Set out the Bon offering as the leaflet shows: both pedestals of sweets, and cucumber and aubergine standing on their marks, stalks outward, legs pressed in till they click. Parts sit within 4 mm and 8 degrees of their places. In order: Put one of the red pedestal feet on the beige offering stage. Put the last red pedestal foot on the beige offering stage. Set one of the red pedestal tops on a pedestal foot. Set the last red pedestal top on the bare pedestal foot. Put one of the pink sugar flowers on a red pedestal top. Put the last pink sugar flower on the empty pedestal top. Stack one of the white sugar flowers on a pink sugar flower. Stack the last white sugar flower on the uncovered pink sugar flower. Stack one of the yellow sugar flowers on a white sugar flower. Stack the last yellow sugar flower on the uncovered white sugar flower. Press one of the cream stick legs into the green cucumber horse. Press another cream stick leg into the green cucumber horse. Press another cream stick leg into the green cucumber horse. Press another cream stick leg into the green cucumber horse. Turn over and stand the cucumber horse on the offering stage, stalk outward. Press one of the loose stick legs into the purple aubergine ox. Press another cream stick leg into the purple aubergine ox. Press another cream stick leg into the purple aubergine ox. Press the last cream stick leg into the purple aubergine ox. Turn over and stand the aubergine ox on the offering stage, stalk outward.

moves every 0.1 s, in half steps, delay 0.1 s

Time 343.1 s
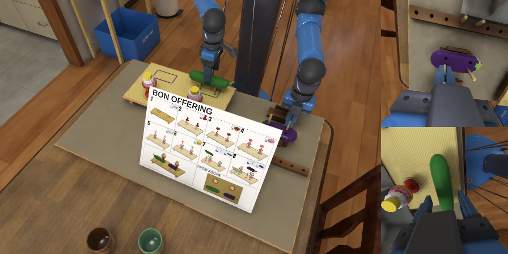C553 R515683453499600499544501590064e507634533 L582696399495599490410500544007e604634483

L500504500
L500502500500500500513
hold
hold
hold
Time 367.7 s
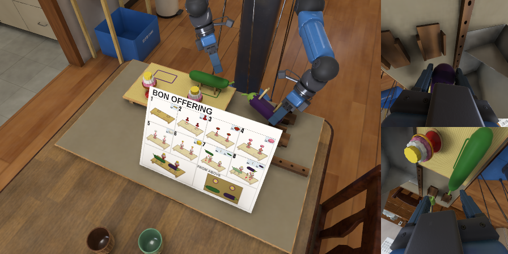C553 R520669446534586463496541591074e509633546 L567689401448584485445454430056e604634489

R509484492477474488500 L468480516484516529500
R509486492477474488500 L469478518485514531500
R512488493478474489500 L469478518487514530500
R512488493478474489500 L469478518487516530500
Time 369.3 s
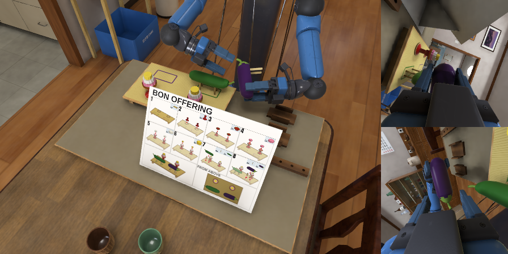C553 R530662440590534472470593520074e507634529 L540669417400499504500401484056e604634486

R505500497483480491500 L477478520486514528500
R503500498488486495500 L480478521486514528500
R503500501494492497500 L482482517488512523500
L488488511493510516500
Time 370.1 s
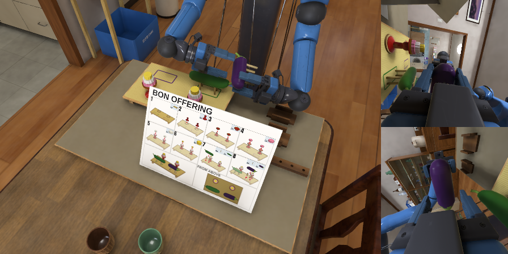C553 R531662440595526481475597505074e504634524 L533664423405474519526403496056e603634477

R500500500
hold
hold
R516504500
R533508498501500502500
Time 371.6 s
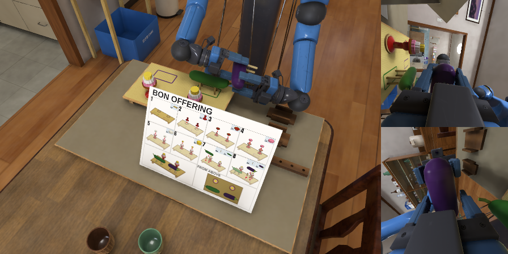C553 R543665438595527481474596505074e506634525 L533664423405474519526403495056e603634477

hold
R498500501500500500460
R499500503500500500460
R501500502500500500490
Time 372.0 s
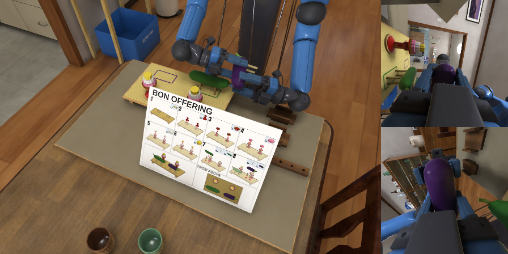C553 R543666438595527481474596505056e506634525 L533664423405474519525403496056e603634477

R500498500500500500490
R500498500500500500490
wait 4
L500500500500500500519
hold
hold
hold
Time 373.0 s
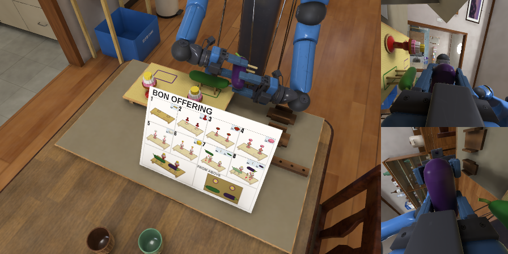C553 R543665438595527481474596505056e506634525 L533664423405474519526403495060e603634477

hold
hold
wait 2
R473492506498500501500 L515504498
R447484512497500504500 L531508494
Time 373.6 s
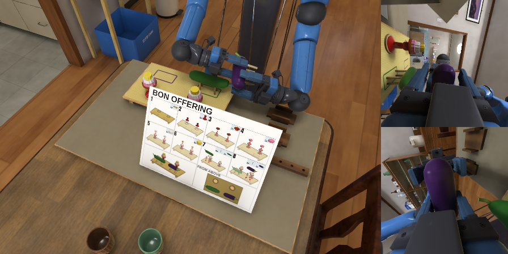C553 R542665438595527481474596505056e506634525 L534664423405474519526403495075e603634477

R440484515489498513500 L545510491
R448486518480494522500 L550512490
R457488517476492527500 L542510493
R461490517477492529500 L529506495
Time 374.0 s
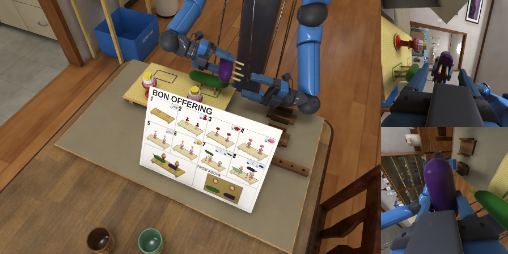C553 R530662442591536480462592494056e506634527 L544666421405474519525403495075e603634474

R461492517478490531500 L516504496
R460494518480490530500 L504502500
R458494519480490530500
R458496519480488530500
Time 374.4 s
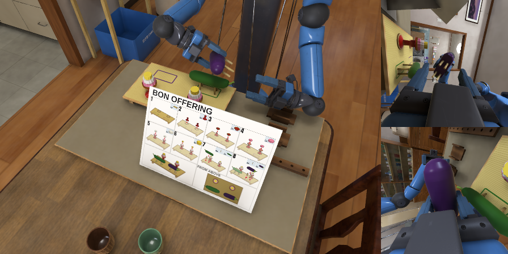C553 R520660446581555479441577475056e507634530 L547667420405474519526403495075e604634473

R456498520482486529500
R453500519484486529500
R453502519485486531500
R454504521485484531500
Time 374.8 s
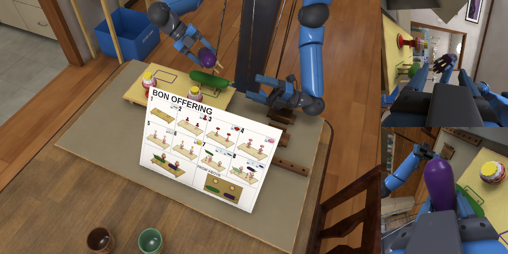C553 R511660450571567479431560461056e507634531 L547667421405474519526403495075e604634473

R451508523487482530500
R450512526487482530500
R450514526490482531500
R450518526493480532500
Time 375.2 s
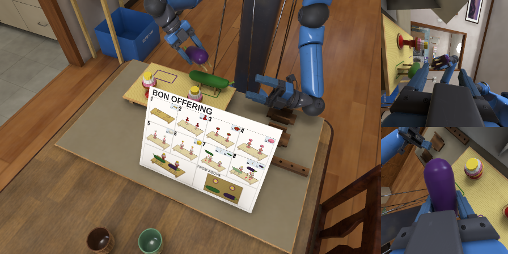C553 R500663455556580480425539446056e508634532 L547667420405474519526403495075e604634473

R447522528494480531500
R445524529494480531500
R446526530496478530500
R447530532499478531500
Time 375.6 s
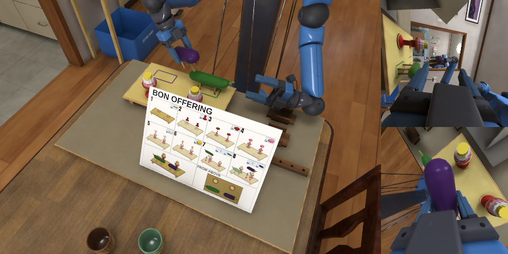C553 R487668462537591484429516431056e510634535 L547667420405474519526403495075e604634473

R445534533502478531500
R443536534503476530500
R444538536505476529500
R445538538507476528500
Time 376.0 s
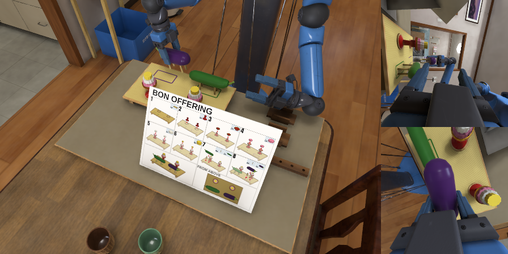C553 R474676470518598491441503420056e512634537 L547667421405474519526403495075e604634473

R444538539508476527500
R447540537509478525500
R463544528508484518500
R479544516504490511500
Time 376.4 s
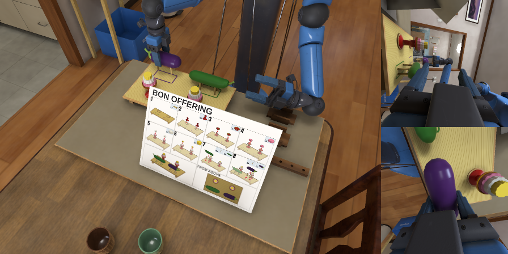C553 R464684477503600498453500412056e514634538 L547667421405474519526403495075e604634473

R492526507
R498508501501500502500
hold
hold
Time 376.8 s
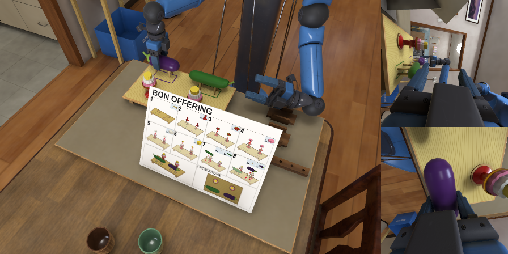C553 R462689478499600500456499410056e515633539 L547667421405474519526403495075e604634473

hold
R500510500
R499522498
R499524498
R500518500
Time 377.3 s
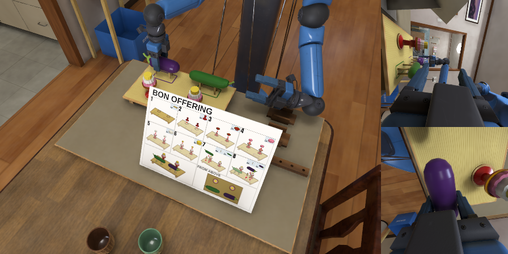C553 R462692478499600500456499410056e514633539 L547667421405474519526403495075e604634473

hold
hold
hold
R501500502500500500519
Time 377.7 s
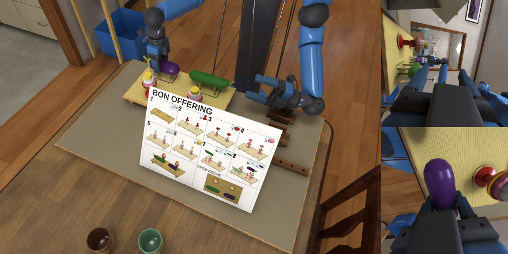C553 R462694478500600499456499410056e514633539 L547667421405474519526403495075e604634473

hold
R500498500
hold
hold
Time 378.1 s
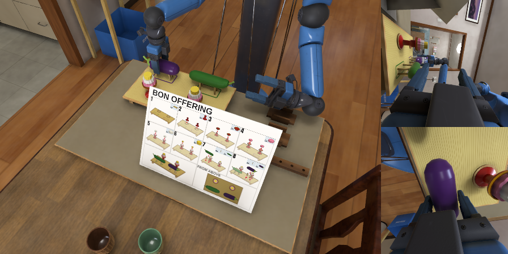C553 R462694478500600499456499410071e515633539 L547667420405474519526403495075e604634473

hold
hold
hold
hold
R500474500
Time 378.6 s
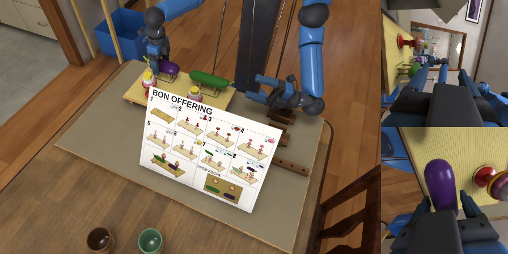C553 R462694478500600499456499410075e514633539 L547667421405474519526403495075e604634473

R500442500
R500418500
R500410500
R501422502
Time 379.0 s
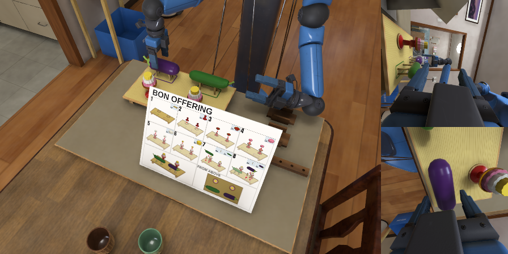C553 R462683478499600499456499410075e514634539 L547667421405474519526403495075e604634473

R501444502
R500470500
hold
hold
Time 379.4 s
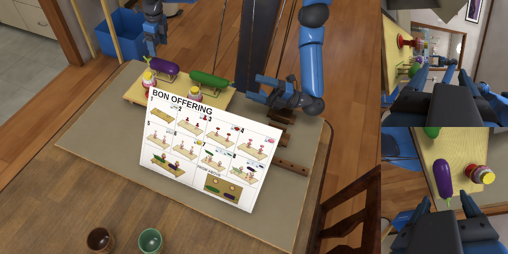C553 R462670478499600499456499410075e512634537 L547667420405474519526403495075e604634473

hold
hold
hold
hold
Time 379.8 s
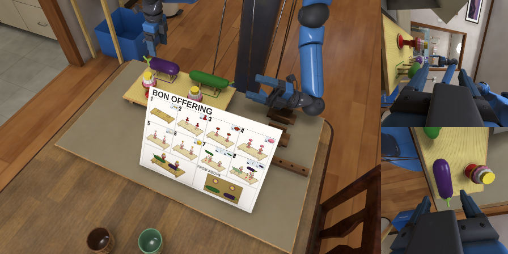C553 R462670478500600499456499410075e512634537 L547667421405474519526403495075e604634473

hold
hold
hold
hold
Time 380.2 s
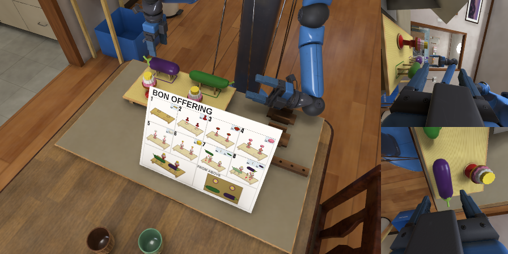C553 R462670478500600499456499410075e512634537 L547667421405474519526403495075e604634473

done
